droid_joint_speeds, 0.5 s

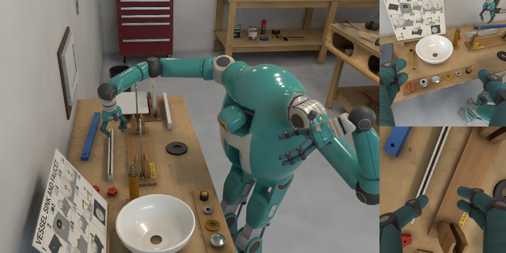R joints 78 60 -65 74 -98 103 25, 509 -371 182, -18 -21 -96, -98 -5 19, 43, tips 0 -31 146, 12 30 147, -12 30 147. L joints -1 60 75 134 -59 98 -91, 242 360 432, 64 -55 -54, -66 -75 0, 109, tips 0 64 145, 12 -63 147, -12 -63 147. Torso joints 483. Base. Camera 1019 1003 1069, -47 -72 -51, -84 54 3

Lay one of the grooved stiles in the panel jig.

[-0.05, -0.35, -0.25, -0.39, -0.44, -0.07, 0.79, 0.65, 0.000, 0.000, 0.000, 0.000, 0.000, 0.000, 0.000, 0.000, 0.000, 0.00, 0.00, 0.00, 0.00, 0.00, 0.00, 0.00, 0.13, 0.000, 0.000, 0.000, 0.000, 0.000, 0.000, 0.000, 0.000, 0.000, 0.000, 0.000, 0.000, 0.000]
